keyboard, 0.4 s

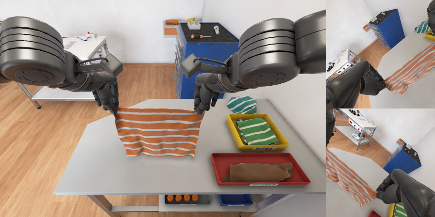R 100 277 299, -8 100 -1, -14 0 99, 0, tips 13 38 125, 17 51 125, 4 49 126, -12 47 122, -27 49 110. L -138 277 300, 7 100 -2, -14 -1 -99, 0, tips 16 -40 125, 17 -52 126, 5 -47 126, -13 -47 122, -27 -48 109. Base. Head 0 40. Camera 573, 0 68 73, 100 0 0

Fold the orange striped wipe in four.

L> w1
